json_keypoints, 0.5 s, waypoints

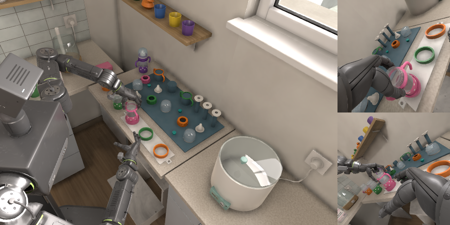R 317 231 93, -64 76 -14, 77 64 0, 81, tips 13 -10 103, 18 89 104, 3 90 105, -11 90 102, -24 88 86. L 315 427 101, 1 -3 -100, -98 -21 0, 56, tips 13 -4 105, 20 -74 106, 5 -73 105, -8 -35 48, -18 -35 43. Base. Camera 495 -493 1028, 1 70 -72, 100 4 5
{"right": {"points": [392.9, 139.8, 109.4, 278.0, 198.5, 92.6, 355.0, 263.1, 92.5], "thumb": [12.6, -10.4, 103.3], "index": [17.7, 89.0, 104.3], "middle": [3.3, 89.6, 105.3], "ring": [-10.5, 89.9, 102.2], "little": [-23.7, 87.9, 85.7]}, "left": {"points": [314.1, 430.6, 221.2, 278.0, 419.4, 101.1, 352.7, 435.4, 101.5], "thumb": [13.0, -4.2, 104.6], "index": [20.0, -73.5, 105.8], "middle": [5.4, -73.1, 105.1], "ring": [-8.3, -35.3, 47.5], "little": [-18.4, -35.0, 42.9]}, "base": [0.0, 0.0, 0.000]}

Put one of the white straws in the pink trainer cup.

{"right": {"points": [392.9, 140.0, 109.3, 277.9, 198.6, 92.5, 355.0, 263.3, 92.3], "thumb": [12.5, -10.3, 103.3], "index": [17.8, 89.0, 104.3], "ring": [-10.6, 89.9, 102.2]}, "left": {"points": [318.6, 431.2, 244.1, 275.1, 418.5, 124.2, 363.1, 438.8, 124.1], "thumb": [12.9, 2.6, 104.5], "index": [20.1, -80.3, 105.8], "middle": [5.4, -80.8, 105.1], "ring": [-8.3, -34.3, 52.5], "little": [-17.4, -33.0, 45.9]}, "base": [-0.1, 0.1, 0.000]}
